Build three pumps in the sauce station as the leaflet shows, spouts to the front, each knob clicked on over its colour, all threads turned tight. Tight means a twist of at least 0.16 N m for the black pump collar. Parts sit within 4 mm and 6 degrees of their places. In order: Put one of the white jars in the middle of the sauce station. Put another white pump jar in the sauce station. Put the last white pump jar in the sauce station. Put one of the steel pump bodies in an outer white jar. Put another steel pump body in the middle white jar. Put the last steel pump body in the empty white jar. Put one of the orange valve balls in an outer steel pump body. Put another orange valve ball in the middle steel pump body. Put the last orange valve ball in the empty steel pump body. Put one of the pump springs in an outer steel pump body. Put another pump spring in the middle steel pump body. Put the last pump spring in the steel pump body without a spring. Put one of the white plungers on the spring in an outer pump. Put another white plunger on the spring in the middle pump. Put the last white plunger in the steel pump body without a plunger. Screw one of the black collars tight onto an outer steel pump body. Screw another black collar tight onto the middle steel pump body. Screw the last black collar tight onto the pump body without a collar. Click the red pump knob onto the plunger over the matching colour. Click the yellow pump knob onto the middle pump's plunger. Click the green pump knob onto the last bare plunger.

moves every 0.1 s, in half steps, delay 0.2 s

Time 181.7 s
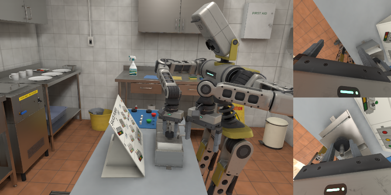C517 R531622482500600500416500554044e524548552 L552601423500600500433500574110e620554398

R498500500500568500500
R500500500500524500500
R500500500
hold
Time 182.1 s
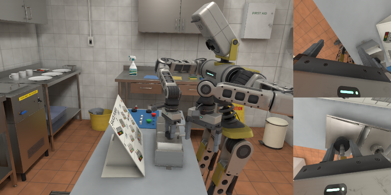C517 R531622482500600500464500593044e524547551 L552601423500600500433500574110e620553398

R500500500500504500500
R500500500500516500500
R500500500500528500500
R500500500500536500500
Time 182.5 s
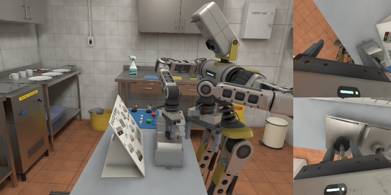C517 R531622482500600500467500594044e524547551 L552601423500600500433500574110e620553398

R500500500500538500500
R500500500500536500500
R500500500500536500500
R500500500500536500500
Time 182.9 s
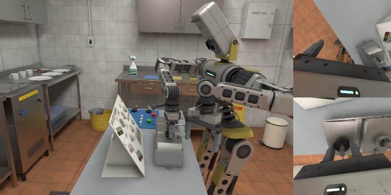C517 R531622482500600500493500600044e524546551 L552601423500600500433500574110e620553398

R500500500500536500500
R500500500500538500500
R500500500500538500500
R500500500500538500500
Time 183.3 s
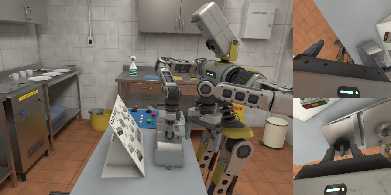C517 R531622482500600500520500598044e524546551 L552601423500600500433500574110e620553398

R500500500500536500500
R500500500500528500500
R500500500500518500500
R500500500500514500500
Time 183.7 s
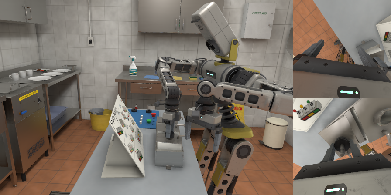C517 R531622482500600500546500589044e525545550 L552601423500600500433500574110e620553398

R498500500500516500500
R500500500500498500500
hold
hold
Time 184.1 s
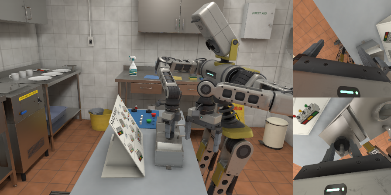C517 R531622482500600500551500586044e525545550 L552601423500600500433500574110e620553398

hold
hold
R500500500500500500518
hold
hold
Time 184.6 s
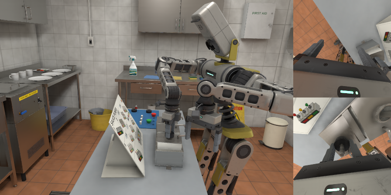C517 R531622482500600500549500587047e525545550 L552601423500600500433500574110e620553398

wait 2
R500474500
R500446502498498500500
R497418513498490500500
R488408529500478500500
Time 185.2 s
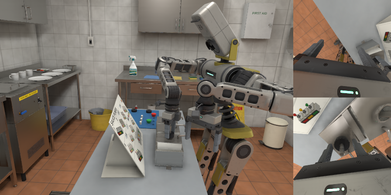C517 R531620482500600500549500587062e525544551 L552601423500600500433500574110e620554398

R474440567500450500500
R461482605502422500500
R454510621502410500500
R454522623500408500500
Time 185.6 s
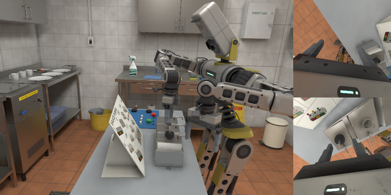C517 R528604490499600499530501595062e522535561 L552601422500600500433500574110e620553398

R454526623500408500500
R454526623502412502500
R456526623502420502500
R458526622502428500500
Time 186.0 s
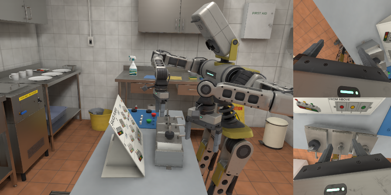C517 R518607516500600499463501593062e519539588 L552601423500600500433500574110e620554398

R458526622502436500500e536516603
R458526622502442500500e542512595
R461526624500448500500e549514587
R461526624500454502500
